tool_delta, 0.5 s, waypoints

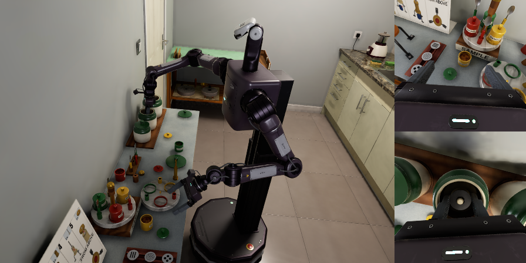R -271 954 1647, -13 99 -4, -25 1 97, 46. L -40 910 843, -79 57 -21, -26 0 97, 110. Base. Camera 1832, 4 55 84, 100 -7 0

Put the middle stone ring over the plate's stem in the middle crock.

R500500501500500500515 L500500500 B500500500
